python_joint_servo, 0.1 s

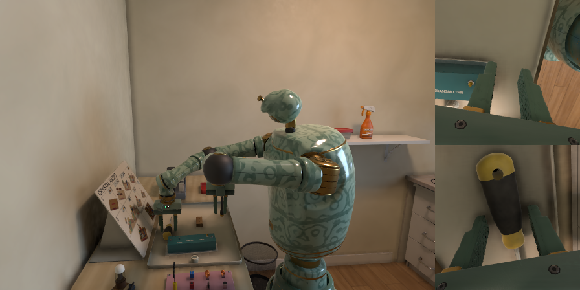R joints 89 14 -92 67 111 -98 -5, 578 -74 25, 0 0 -100, 100 -1 0, 46. L joints 108 9 -99 113 122 -96 36, 364 -20 123, 1 0 -100, -99 11 -1, 26. Torso joints 267. Base. Camera 473 1008 605, -9 -98 -20, -100 9 0
right.servo_j([1.553, 0.241, -1.605, 1.175, 1.942, -1.705, -0.091])
right.gripper.move(0.046)
left.servo_j([1.887, 0.158, -1.733, 1.969, 2.137, -1.673, 0.624])
left.gripper.move(0.026)
torso.move(0.267)
base.move(0.000, 0.000, 0.000)

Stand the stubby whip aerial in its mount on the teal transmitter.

right.servo_j([1.610, 0.291, -1.594, 1.247, 2.008, -1.764, -0.050])
left.servo_j([1.899, -0.010, -1.718, 1.828, 2.169, -1.668, 0.646])
